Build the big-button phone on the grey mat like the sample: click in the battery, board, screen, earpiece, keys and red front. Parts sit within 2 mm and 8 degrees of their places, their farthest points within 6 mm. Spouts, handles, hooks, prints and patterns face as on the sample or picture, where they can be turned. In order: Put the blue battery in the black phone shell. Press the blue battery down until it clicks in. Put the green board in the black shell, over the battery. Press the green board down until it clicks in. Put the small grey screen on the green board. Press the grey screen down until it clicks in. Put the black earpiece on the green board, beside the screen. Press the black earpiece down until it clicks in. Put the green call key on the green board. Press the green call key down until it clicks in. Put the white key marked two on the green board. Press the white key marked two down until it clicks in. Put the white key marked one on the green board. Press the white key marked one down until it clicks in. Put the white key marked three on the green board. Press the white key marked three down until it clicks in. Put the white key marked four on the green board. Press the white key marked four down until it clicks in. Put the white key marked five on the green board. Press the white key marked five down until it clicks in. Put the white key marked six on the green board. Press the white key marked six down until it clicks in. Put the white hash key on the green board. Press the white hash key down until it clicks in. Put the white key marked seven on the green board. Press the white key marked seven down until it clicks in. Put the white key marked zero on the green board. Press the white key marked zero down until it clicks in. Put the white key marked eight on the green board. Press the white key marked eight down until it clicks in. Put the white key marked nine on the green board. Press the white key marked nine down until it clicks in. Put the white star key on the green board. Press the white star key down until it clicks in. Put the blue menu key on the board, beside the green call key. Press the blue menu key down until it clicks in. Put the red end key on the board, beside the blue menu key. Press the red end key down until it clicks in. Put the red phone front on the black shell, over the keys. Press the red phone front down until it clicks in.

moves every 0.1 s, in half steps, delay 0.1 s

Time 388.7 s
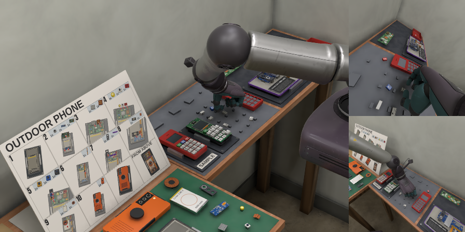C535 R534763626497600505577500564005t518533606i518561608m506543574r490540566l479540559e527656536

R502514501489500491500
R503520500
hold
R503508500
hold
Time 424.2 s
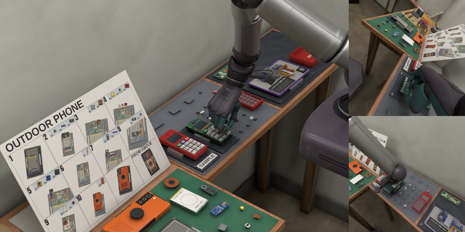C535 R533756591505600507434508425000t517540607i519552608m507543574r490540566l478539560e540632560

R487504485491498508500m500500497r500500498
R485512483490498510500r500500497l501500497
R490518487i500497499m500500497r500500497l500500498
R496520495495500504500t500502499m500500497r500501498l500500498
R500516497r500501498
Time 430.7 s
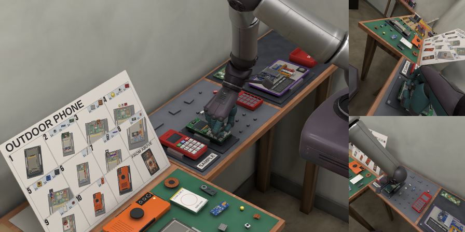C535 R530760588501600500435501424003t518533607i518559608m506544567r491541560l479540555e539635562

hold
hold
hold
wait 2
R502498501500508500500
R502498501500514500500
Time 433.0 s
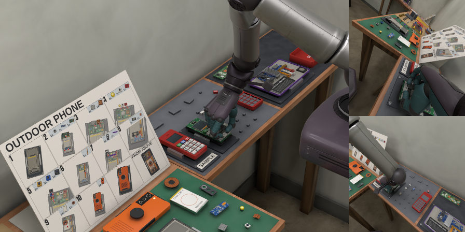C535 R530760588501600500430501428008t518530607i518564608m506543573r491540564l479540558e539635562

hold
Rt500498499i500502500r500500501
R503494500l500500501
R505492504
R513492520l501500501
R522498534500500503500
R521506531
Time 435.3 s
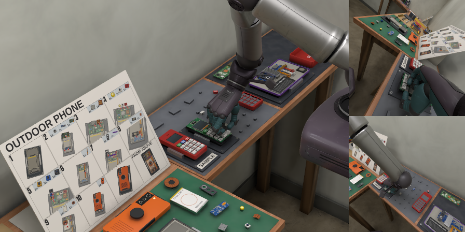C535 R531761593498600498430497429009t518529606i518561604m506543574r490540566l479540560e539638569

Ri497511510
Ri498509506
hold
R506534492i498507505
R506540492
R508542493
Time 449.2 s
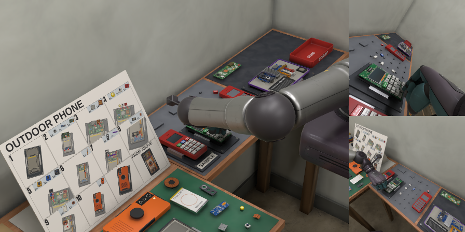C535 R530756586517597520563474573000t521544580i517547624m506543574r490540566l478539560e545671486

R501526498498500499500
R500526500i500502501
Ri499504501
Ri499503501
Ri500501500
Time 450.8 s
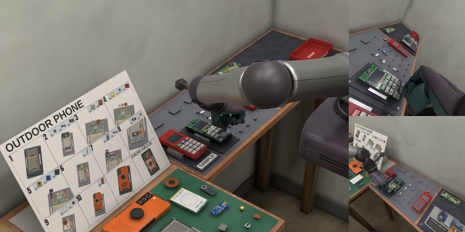C535 R531753587500600501565499576000t521544580i517548624m506543574r490540566l478539560e543653495

hold
hold
Rt500500502i499503501
Rt499498517i498518504
Rt497481538i497538504
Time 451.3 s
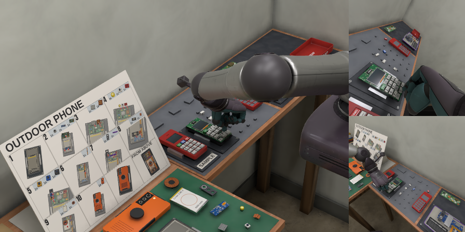C535 R531753587500600501565500576000t521544585i516552626m506543574r490540566l478539560e543653495

Rt495454540i499549499
Rt496450525i500540495l501500500
Rt498463507
Rt499482499
Rt499493498
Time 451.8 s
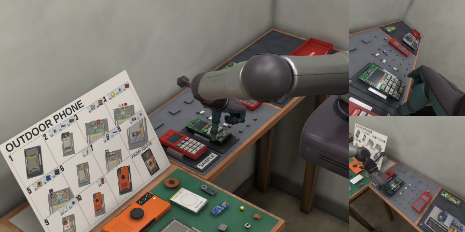C535 R531753587500600501565500576066t516491624i515600625m506543574r490540566l479539560e543653495

hold
hold
Rt500499500
hold
hold
hold
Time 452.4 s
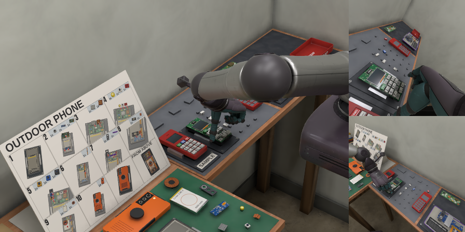C535 R531753587500600501565500576070t515487623i515601625m506543574r490540566l479539560e543653495

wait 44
R502490504500494500500t500508501i500497500
R503484510500484500500t500516501i500490500
R506486522500462500500t500515500i500491500
R507494533501440498500t500512494i500494498
R509502545501422498500t500511488i500492489
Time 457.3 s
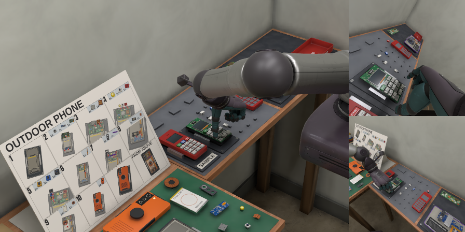C535 R531751589500600501558500582051t515501624i515591626m506543574r490540566l479539560e544650495

R508506549504412498500t500511484i500489483
R509508550506410499500t501510488i501490484
R509508550504408501500t501512493i501491491
R509508550504408501500t501510497i501490497
R507506550503410502500t501511499i501488500
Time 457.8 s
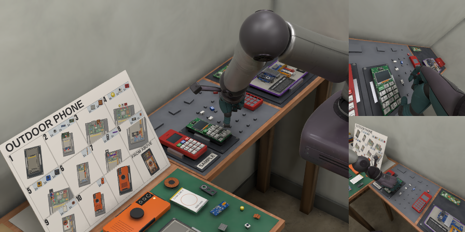C535 R533753600501600503491497600023t516521607i516575608m506543574r490540566l479539560e542630522

R504506544503418502500t500499499i500500499m500500499l500500499e510456677
R502508537502428504500t500497500i500497500m500501500e512480648
R505518524500448503500t500501501i500499500
R505528516500466503500t500498500i501495500m500500499r500500499
R504534508t500501500i500496500m500499500r500500501
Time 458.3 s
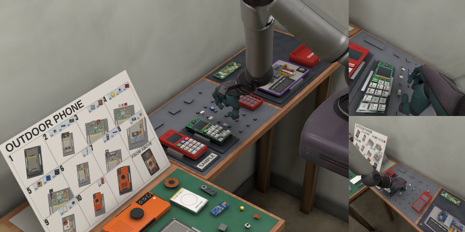C535 R533755608498600505443495582017t517524607i517568608m506544574r490540566l478539559e543625549

R502538504t501504499i500497500r500500501
R503538502499498502500t501504500m500500501
R504538501t501504500
R504534501t500500499i500498500m500501500r500500499
R503530500t500502499i501496499m500500498r500500497l501501498
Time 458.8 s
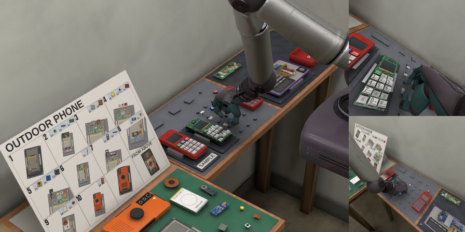C535 R533763609497600504437495577011t517528606i518564608m506543574r490540566l478539559e539633555

R503518500t499500500i500499500m500501500r500500499l501500500
Rt500503500i500498499m500500499r500500499l500500499
Rt500501501i499502501m500500501r500500501l500500502
Ri500502500m500500501r500500501l500500501
hold
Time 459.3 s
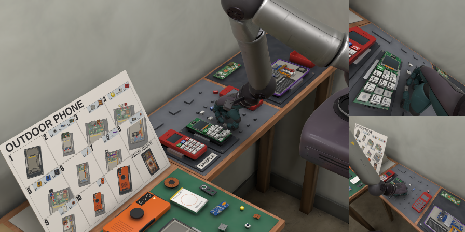C535 R534767609497600504437495577008t517530606i518562607m506543573r490540565l479539558e536637556

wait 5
R502498501
hold
hold
R502502501
R502506501
hold
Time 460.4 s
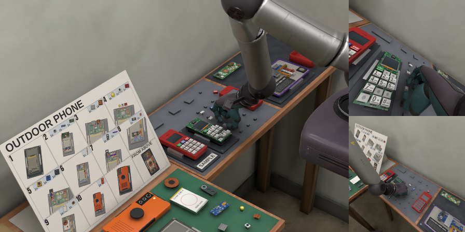C535 R533767610497600504437495577009t517530607i518564608m506544574r490540566l479539559e536638556

hold
hold
Rt500505500i500495501
hold
Ri500495500
Ri501494500
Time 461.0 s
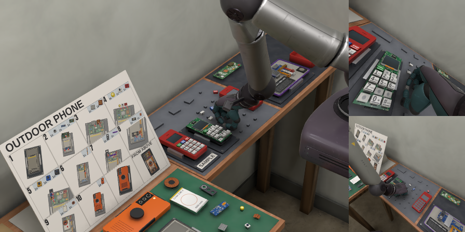C535 R533768610497600504437495577003t518534607i518560609m506544574r490540566l479539559e536638556

Rt500498499i501497498
Rt500501498i501495497m500500497r500500498l500500498
Rr500500497l501500497
Ri500497499m500500497
R503498500m500500497r500500497l501500497
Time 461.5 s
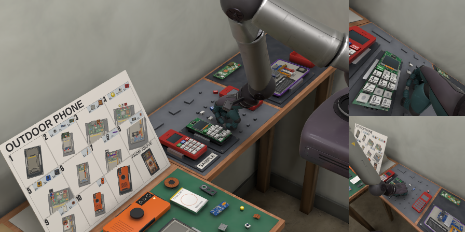C535 R533768610497600504437495577003t517533606i518559608m506544572r490540564l479539557e536638556

R503486500m500500497l500501498
R503468500500504500500r500501498
R500446493500518500500
R498436483500536500500e526444417
R495450471500560500500
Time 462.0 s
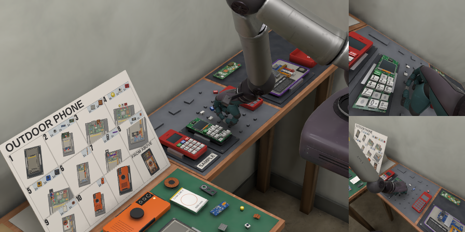C535 R533762609497600504442495581003t518533606i518559609m506544568r490541561l479540555e538633554

R492472461500580500500
R491490455500592500500
R489496451500594500500
R485496451502596501500t501502499i501496498m500500499r499501499l500500499e510640280
R482494451502594501500t501503499m500500498r499501498e518646325
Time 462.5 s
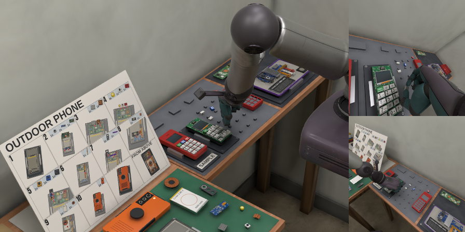C535 R532757601501600505499495600003t518533606i518559609m506544568r490541561l479540555e539637518

R484494455502592501500t500504498i501495497l500501498e516628384
R488496460500584500500m500501498r500501498
R492502468501570498500i501495498m500501498
R495508476501552498500t500504498
R498516486501530498500
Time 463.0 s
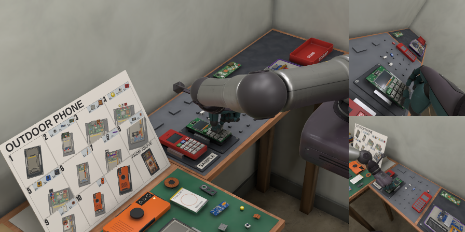C535 R529756592503600504558495581004t518533607i519559608m506545565r490542558l478541553e541661493

R502520494500514500500
R503516500t500503499i500496498
Rt500502499i500497498m500499501r500499501l500500501
Rm500499502
Rt500503498r500499502l501499501
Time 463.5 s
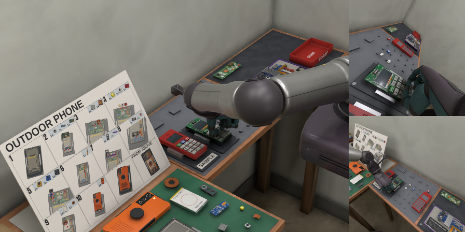C535 R528760591504600504565494576003t518533607i518558608m506544565r490542559l478541553e540666494

Rm500500502l501499501
hold
hold
R503500500500496500500
R503500500500492500500
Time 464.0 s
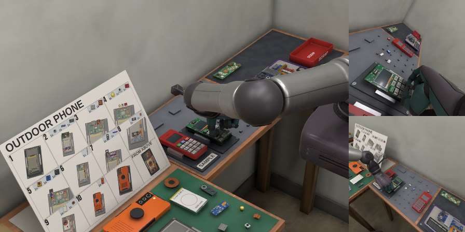C535 R528760591503600504565494576003t518533607i518559608m506544567r490541560l479540554e540666494

hold
R503498500
hold
hold
Rt500501499i500498499
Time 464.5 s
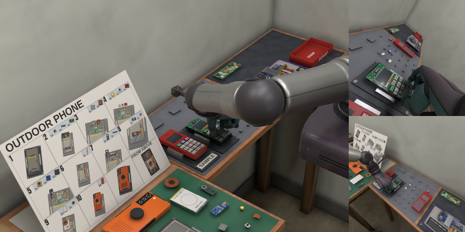C535 R528760590504600505563494578003t518533607i518559608m506544568r490541560l479540554e540666493

Rt500499500i500499500
Rt500498500i500502500
Rt500496500i500504500
Rt500498500i499505500m500500501r500500501l500500501
Rm500500504r500500502l500499502
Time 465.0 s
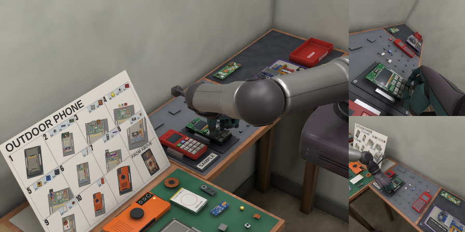C535 R528760590503600505563494578007t518530606i518561608m506544568r490541560l479540554e540666493

Ri500501499m500500505l500499503
Rm500500505r500500502
Rm500500502r500500502
Rm500500502r500500502l501500502
Rr500500502
hold
R503500500496502502500r500499501l500500501
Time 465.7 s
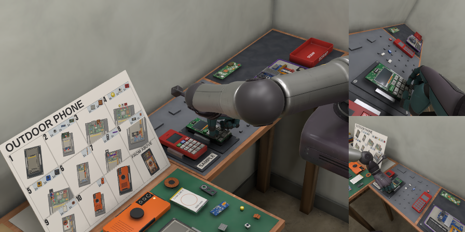C535 R528760590503600505563494578008t518530606i518563608m506543574r490541565l479539559e540666493

R504500501490504507500r500499501
R507502500485504513500
R509502502485504513500
R507500500487504510500
hold
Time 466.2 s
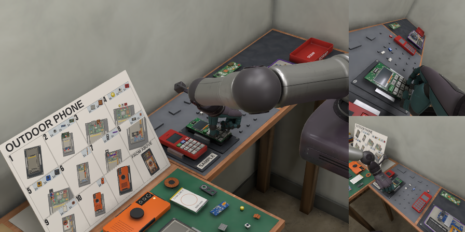C535 R529760590498600497564504576008t518530606i518563608m506543574r490540566l479539560e539660498

hold
R503500500499500502500
hold
hold
hold
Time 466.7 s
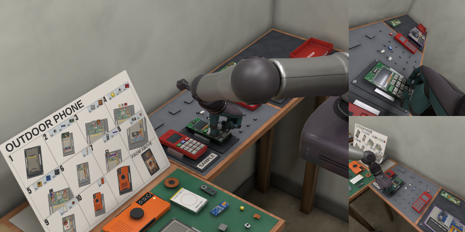C535 R529760590495600494565508576008t518530606i518563608m506543574r490540566l479539560e538657500

Rt499505500i500495500
hold
Rt500504500
Rt501498500i501495500
Rt500499499i500499499
Rt501502498i501497498m500500498r500500498l500501498
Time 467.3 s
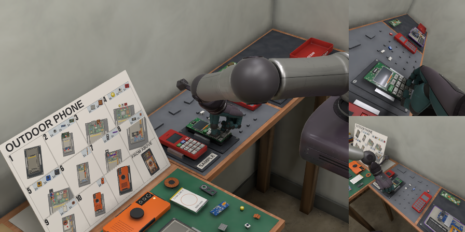C535 R529760590495600494565508576004t518532607i518558608m507543574r490540566l479539560e538657500

Rm500500497r500500497l501500497
Rt500504499i500497499m500500497l501500497
Ri501496498m500500497r500500497l501500497
Rt500504498m500500497r500500497
Ri501495498m500500497l500500498
